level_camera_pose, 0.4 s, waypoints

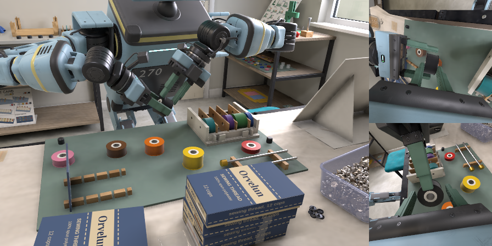R -56 328 790, 74 62 27, 35 0 -94, 73. L -35 304 798, -57 79 -22, 74 61 28, 31. Base. Camera 454, 1 44 90, 100 -2 0
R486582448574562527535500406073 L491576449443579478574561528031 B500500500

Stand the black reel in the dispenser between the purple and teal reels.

R484581447574562527535499406074 L493576450445581479576559528024
